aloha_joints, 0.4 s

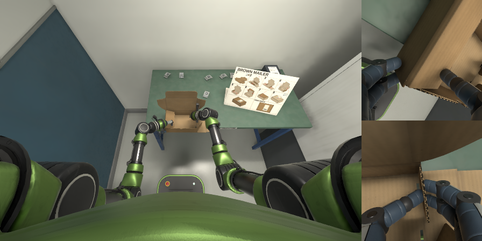R joints -7 4 84 36 -63 77, 590 -118 50, 47 -9 -88, -1 -100 10, 0, tips 0 -4 140, 12 8 146, -12 9 147. L joints 0 -9 95 63 -57 96, 493 93 59, 30 -31 -90, 45 -79 42, 52, tips 0 34 145, 12 -35 147, -12 -35 146. Torso joints 746. Base. Head 0 62. Camera 92 1 913, 47 0 -88, 0 -100 0
[-0.009, -0.162, 1.661, 1.097, -0.987, 1.677, 0.41, 0.000, 0.034, 0.145, 0.012, -0.035, 0.147, -0.012, -0.035, 0.146, -0.127, 0.078, 1.470, 0.625, -1.103, 1.339, 0.00, 0.000, -0.004, 0.140, 0.012, 0.008, 0.146, -0.012, 0.009, 0.147, 0.746, 0.000, 0.000, 0.000, 0.001, 1.082]

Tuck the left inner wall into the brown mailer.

[-0.121, -0.066, 1.648, 0.704, -1.059, 2.059, 0.33, 0.000, 0.028, 0.144, 0.012, -0.030, 0.146, -0.012, -0.031, 0.145, -0.121, 0.082, 1.425, 0.643, -1.095, 1.323, 0.00, 0.000, 0.017, 0.128, 0.012, -0.015, 0.134, -0.012, -0.016, 0.134, 0.745, 0.000, 0.000, 0.000, 0.000, 1.082]
